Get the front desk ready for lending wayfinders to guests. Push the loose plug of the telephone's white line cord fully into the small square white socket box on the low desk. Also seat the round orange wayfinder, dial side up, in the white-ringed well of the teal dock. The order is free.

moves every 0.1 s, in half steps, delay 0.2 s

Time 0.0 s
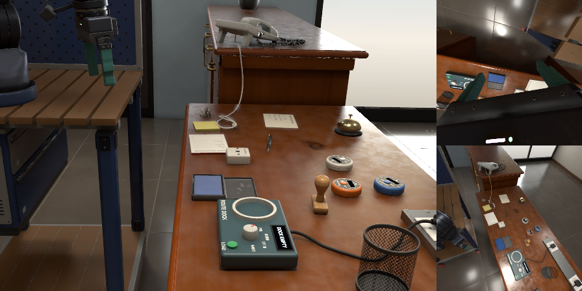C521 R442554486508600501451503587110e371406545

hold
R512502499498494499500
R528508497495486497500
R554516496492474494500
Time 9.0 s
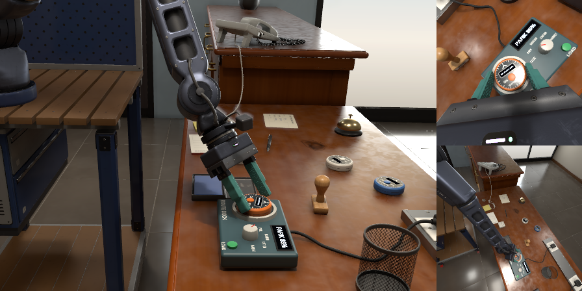C521 R524602443551578464442500418067e444457520

hold
hold
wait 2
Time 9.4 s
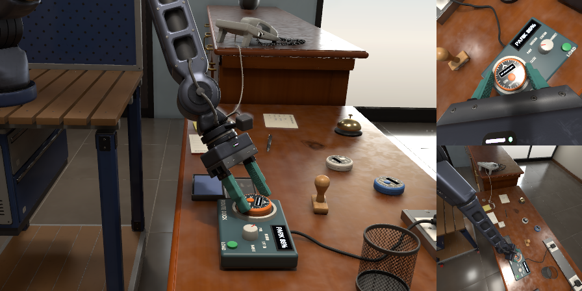C521 R524602443551578464442500418067e444457521

hold
R499496502
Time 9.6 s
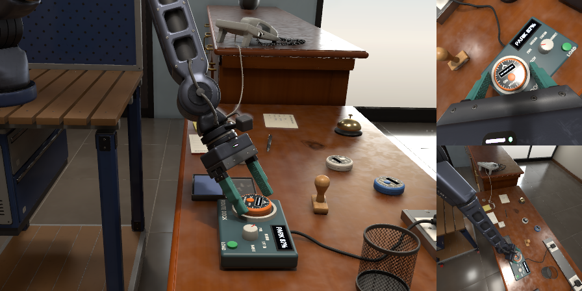C521 R524603443551578464442500418084e444457521

R499478502
R497456503
R491436505
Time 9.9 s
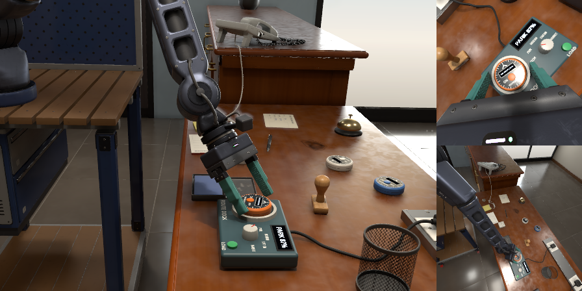C521 R524602443551578464442500418084e444457521

R485430509
R486440511
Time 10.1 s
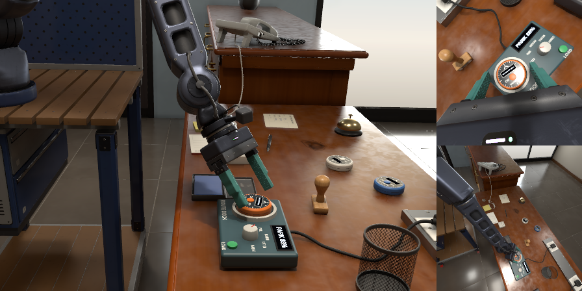C521 R524598443551578464442500418084e441454520

R490458508
R495478506
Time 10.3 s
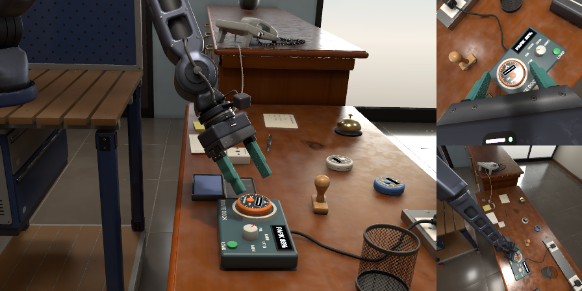C521 R523591444551578464442500418084e437449520

hold
R500498500
